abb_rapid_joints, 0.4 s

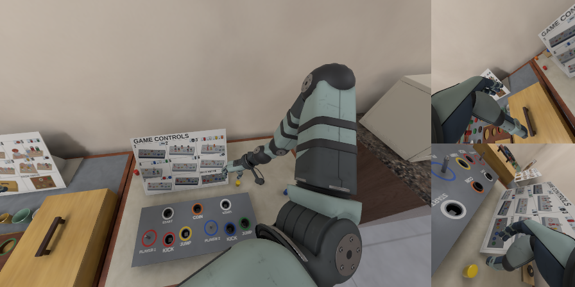R joints 134 36 -22 128 -31 2 -93, 363 -265 908, 0 0 -100, 63 77 0, 45, tips 13 10 105, 20 68 105, 5 68 105, -8 34 56. L joints 161 67 55 119 81 -9 -41, 437 331 1196, 1 1 -100, -100 -1 -1, 81, tips 13 10 103, 18 -89 104, 3 -89 105, -11 -90 102. Torso joints 789. Base. Head -30 49. Camera 121 -38 1519, 57 -32 -76, -49 -87 0
T_ROB_R: MoveAbsJ [133.8,35.5,-21.8,128.1,-31.3,2.3,-93.0], vmax, fine, tool0;
T_ROB_R: g_MoveTo 45.1;
T_ROB_R: Set_thumb [12.5,10.5,104.6];
T_ROB_R: Set_index [19.7,68.2,105.2];
T_ROB_R: Set_middle [5.5,68.3,105.0];
T_ROB_R: Set_ring [-8.2,34.0,55.6];
T_ROB_L: MoveAbsJ [160.8,66.9,54.8,118.6,80.8,-8.6,-41.4], vmax, fine, tool0;
T_ROB_L: g_MoveTo 80.6;
T_ROB_L: Set_thumb [12.6,10.3,103.3];
T_ROB_L: Set_index [17.7,-89.0,104.3];
T_ROB_L: Set_middle [3.4,-89.5,105.3];
T_ROB_L: Set_ring [-10.6,-90.1,102.1];
Set_torso [789.2];
Set_base [0.0,0.0,0.0];
Set_head [-29.6,49.2];

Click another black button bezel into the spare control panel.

T_ROB_R: MoveAbsJ [136.5,42.8,-30.4,116.9,-32.5,-2.7,-84.9], vmax, fine, tool0;
T_ROB_R: g_MoveTo 45.0;
T_ROB_R: Set_thumb [13.0,10.0,104.6];
T_ROB_R: Set_index [19.7,68.3,105.1];
T_ROB_R: Set_middle [5.7,68.6,105.1];
T_ROB_R: Set_ring [-8.2,34.0,55.1];
T_ROB_L: MoveAbsJ [160.7,66.9,54.8,118.6,80.7,-8.6,-41.4], vmax, fine, tool0;
